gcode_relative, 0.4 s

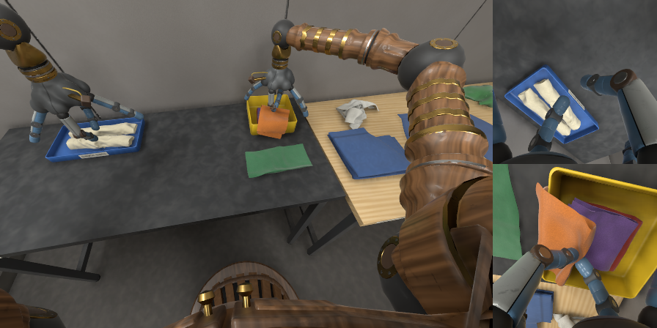R 776 -255 106, -9 1 -100, 78 -62 -8, 0, tips 0 -5 176, 139 0 161, 1 14 175, -140 0 161. L 620 388 223, -1 0 -100, -98 -17 1, 30, tips 0 25 179, 146 0 157, 0 -25 179, -146 0 158. Base. Head -10 54. Camera 109 -12 650, 58 -10 -81, -17 -99 0

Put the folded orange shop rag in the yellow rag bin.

T1 G91 G1 X17.0 Y-0.1 Z-6.8 A1.2 B1.3 C6.0 S0.0
T2 G91 G1 X0.0 Y0.0 Z0.0 A0.0 B0.0 C0.0 S29.9
